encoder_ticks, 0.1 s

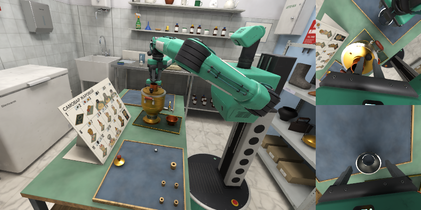R joints 106 47 -111 107 -82 78 -21, 563 -237 89, 0 0 -100, -98 21 0, 102. L joints 117 10 -97 86 116 -91 9, 549 -48 275, 0 1 -100, -90 -43 0, 27. Torso joints 537. Base. Camera 557 852 541, -3 -90 -44, -100 0 8
3259,2585,786,3269,1117,2940,1813,102,3377,2166,949,3027,3367,1014,2155,27,537,0,0,2048

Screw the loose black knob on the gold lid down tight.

3259,2586,787,3269,1118,2941,1812,102,3410,2161,908,3022,3406,1041,2456,27,536,0,0,2048
